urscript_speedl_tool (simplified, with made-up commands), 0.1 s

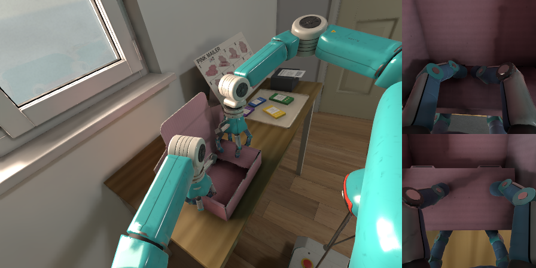R 20 470 491, -11 98 -14, -16 12 98, 66, tips 0 -40 123, 41 0 123, 0 40 123, -40 0 123. L -105 505 322, -7 100 3, 99 6 14, 12, tips 0 12 120, 13 0 120, 0 -13 120, -12 0 120. Base. Camera 1273, -13 61 78, 98 20 0

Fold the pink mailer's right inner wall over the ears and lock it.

right: speedl(in_tool([-0.004, 0.019, 0.088, 0.24, 0.27, 0.00]), a=5)
right: rq_move(141)
right: set_thumb([0.000, 0.000, 0.000])
right: set_index([0.000, 0.000, 0.000])
right: set_middle([0.000, 0.000, 0.000])
right: set_ring([0.000, 0.000, 0.000])
left: speedl(in_tool([0.000, 0.000, 0.000, 0.00, 0.00, 0.00]), a=5)
left: rq_move(255)
left: set_thumb([0.000, 0.060, 0.040])
left: set_index([0.110, -0.020, 0.070])
left: set_middle([-0.010, -0.100, 0.070])
left: set_ring([-0.080, -0.020, 0.060])
set_base([0.000, 0.000, 0.00])
